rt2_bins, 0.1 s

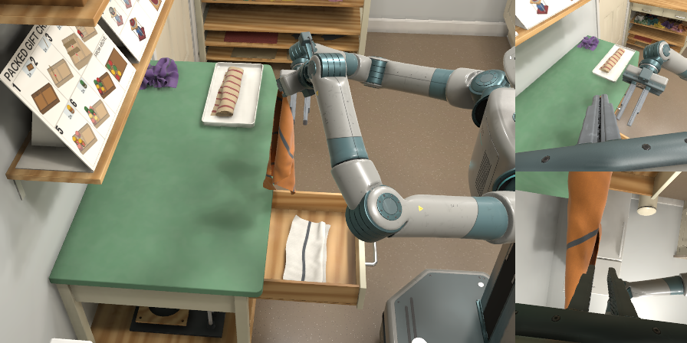R 627 -108 1099, 1 97 -24, -100 1 0, 24. L 669 -52 1252, 40 -65 -65, -81 -58 8, 2. Base. Camera 607 1267 2195, 7 -72 -69, -100 -9 -2

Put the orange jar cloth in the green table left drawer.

0 128 134 126 128 128 128 208 128 128 128 128 128 128 255 128 128 128
